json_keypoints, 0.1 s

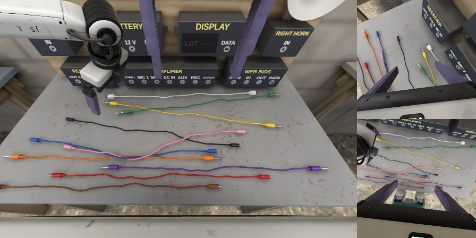R 371 -34 320, 0 0 -100, 0 -100 0, 128. L 503 235 123, 18 35 -92, 93 -35 5, 128. Base. Head 0 54. Camera 143 0 479, 59 0 -80, 0 -100 0
{"right": {"points": [371.3, -33.6, 440.0, 371.4, 40.5, 320.1, 371.2, -107.5, 320.0]}, "left": {"points": [481.8, 192.9, 233.4, 572.4, 209.2, 126.6, 434.1, 261.5, 119.9]}, "base": [0.0, 0.0, 0.000], "head": [-0.001, 0.936]}

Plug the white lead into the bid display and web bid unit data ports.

{"right": {"points": [371.3, -33.6, 440.0, 371.5, 40.5, 320.1, 371.3, -107.5, 319.9]}, "left": {"points": [483.6, 207.2, 237.4, 577.9, 237.9, 137.3, 440.3, 292.2, 133.7]}, "base": [-0.2, 0.0, -0.001]}
